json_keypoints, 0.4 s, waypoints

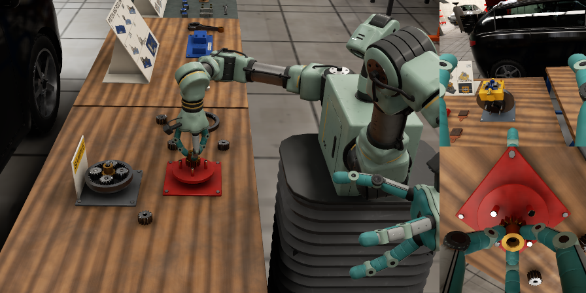R 465 -128 955, 0 0 -100, 22 -97 0, 22, tips 0 -18 145, 16 9 146, -17 9 146. L 218 590 1301, 98 3 -19, 11 -89 44, 142, tips 0 82 147, 71 -41 147, -71 -41 147. Base. Camera 432 1140 1793, -3 -84 -54, -100 2 2
{"right": {"points": [464.2, -128.6, 1075.2, 460.0, -108.0, 955.2, 469.2, -148.6, 955.2], "thumb": [0.0, -18.4, 145.2], "index": [16.2, 9.2, 145.5], "middle": [-16.9, 9.3, 145.6]}, "left": {"points": [99.8, 587.1, 1323.9, 226.2, 517.7, 1336.5, 208.8, 662.4, 1265.6], "thumb": [0.0, 82.0, 146.6], "index": [71.1, -41.0, 146.5], "middle": [-71.1, -41.1, 146.5]}, "base": [0.0, 0.0, 0.000]}

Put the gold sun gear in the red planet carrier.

{"right": {"points": [464.1, -128.6, 1063.1, 461.5, -115.1, 943.1, 467.6, -141.5, 943.0], "thumb": [0.0, -4.6, 138.4], "index": [-2.3, -1.3, 134.5], "middle": [2.4, -0.3, 134.7]}, "left": {"points": [99.8, 587.3, 1323.7, 226.3, 517.9, 1336.2, 208.9, 662.8, 1265.6]}, "base": [-0.1, -0.1, 0.000]}
